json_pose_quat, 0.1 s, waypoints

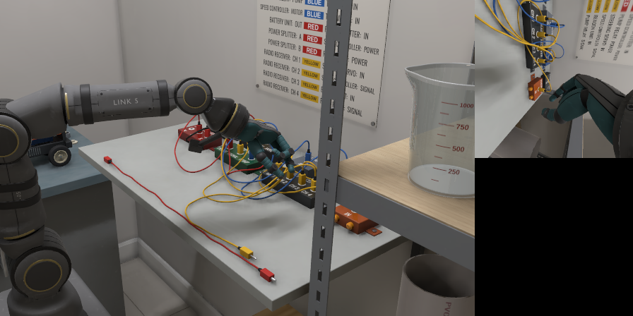R 456 -232 124, 14 -70 -70, 98 18 1, 9, tips 13 24 104, 13 55 105, 5 36 62. Base. Camera -134 -864 511, 56 73 -39, 80 -61 0
{"arm": {"position": [0.456, -0.232, 0.124], "rotation": [0.302, 0.592, 0.706, -0.245], "gripper": 0.009, "thumb": [0.013, 0.024, 0.104], "index": [0.013, 0.055, 0.105], "middle": [0.005, 0.036, 0.062]}, "base": [0.000, 0.000, 0.000]}

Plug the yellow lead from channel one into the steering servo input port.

{"arm": {"position": [0.370, -0.253, 0.063], "rotation": [0.295, 0.605, 0.696, -0.250], "index": [0.013, 0.056, 0.105], "middle": [0.005, 0.037, 0.063]}}
